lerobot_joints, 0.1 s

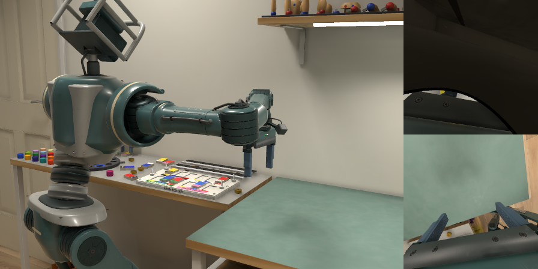R joints 105 84 -99 118 -86 94 -64, 361 -383 163, 1 -1 -100, -99 -14 0, 110. L joints 71 60 -76 48 85 -82 8, 501 568 29, 0 0 -100, 35 -94 0, 40. Torso joints 360. Base. Camera -618 -1192 514, 66 72 -19, 74 -68 1
{"right_j1.pos": 104.6, "right_j2.pos": 83.7, "right_j3.pos": -98.6, "right_j4.pos": 118.2, "right_j5.pos": -86.2, "right_j6.pos": 94.4, "right_j7.pos": -63.7, "right_grip.pos": 100, "left_j1.pos": 70.9, "left_j2.pos": 59.7, "left_j3.pos": -76.2, "left_j4.pos": 48.3, "left_j5.pos": 85.0, "left_j6.pos": -81.5, "left_j7.pos": 8.5, "left_grip.pos": 36, "t1.pos": 360.4, "forward.pos": 0.0, "left.pos": 0.0, "turn_left.pos": 0.0}

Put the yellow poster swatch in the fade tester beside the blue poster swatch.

{"right_j1.pos": 104.6, "right_j2.pos": 83.7, "right_j3.pos": -98.6, "right_j4.pos": 118.2, "right_j5.pos": -86.2, "right_j6.pos": 94.3, "right_j7.pos": -63.7, "right_grip.pos": 100, "left_j1.pos": 69.8, "left_j2.pos": 59.5, "left_j3.pos": -76.0, "left_j4.pos": 48.1, "left_j5.pos": 85.0, "left_j6.pos": -80.2, "left_j7.pos": 8.5, "left_grip.pos": 36, "t1.pos": 360.4, "forward.pos": -0.1, "left.pos": 0.1, "turn_left.pos": 0.0}
